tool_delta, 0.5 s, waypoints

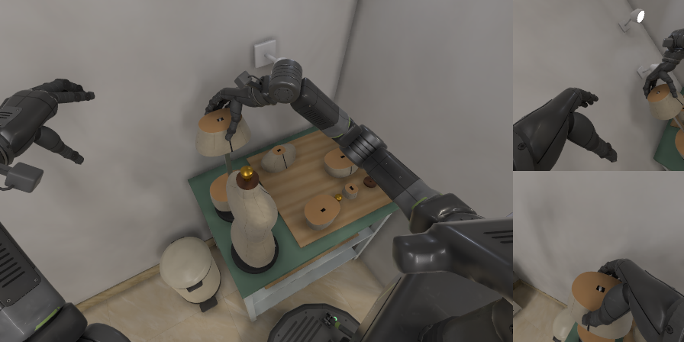R -116 490 532, -51 82 -27, -57 -9 82, 85, tips 15 -2 125, 21 97 125, 4 99 125, -13 98 122, -28 93 107. L -327 324 354, 9 82 57, -13 57 -81, 96, tips 15 12 123, 21 -106 124, 4 -106 125, -13 -107 122, -28 -104 102. Base. Camera 1640, -3 80 60, 100 3 0

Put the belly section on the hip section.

R397483650500500500485t500536498i499479501m500489500r501494500l500500500 L500500500500500500500i500500500m500500500 B500500500
